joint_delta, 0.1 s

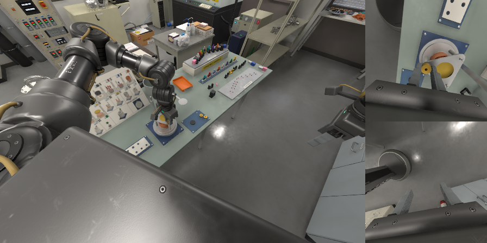R joints 127 41 -123 115 -72 22 98, 479 -310 1181, 0 0 -100, 88 -48 0, 69. L joints 94 38 -112 122 -71 -8 150, 429 256 998, 1 0 -100, 36 93 0, 23. Torso joints 864. Base. Camera 115 29 1548, 51 23 -82, 41 -91 0

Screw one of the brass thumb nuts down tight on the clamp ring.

R500500500499500501500500 L498500499497503504376489
